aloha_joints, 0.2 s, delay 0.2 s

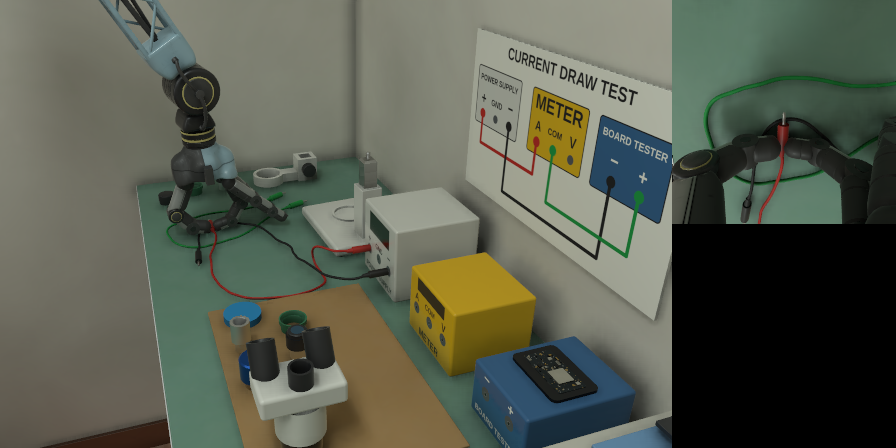R joints -27 57 -20 100 37 27 8, 725 137 763, 5 0 -100, 90 -43 4, 2, tips 0 -16 157, 30 118 163, 0 10 159, -30 128 154. Torso joints 548. Camera 101 -793 1321, 64 62 -45, 69 -72 -1
[-0.469, 0.999, -0.349, 1.747, 0.653, 0.465, 0.134, 0.02, 0.000, -0.016, 0.157, 0.030, 0.118, 0.163, 0.000, 0.010, 0.159, -0.030, 0.128, 0.154, 0.548]

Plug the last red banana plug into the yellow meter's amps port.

[-0.476, 0.981, -0.357, 1.757, 0.645, 0.474, 0.138, 0.00, 0.000, 0.004, 0.145, 0.030, 0.120, 0.161, 0.000, -0.020, 0.137, -0.030, 0.129, 0.153, 0.548]
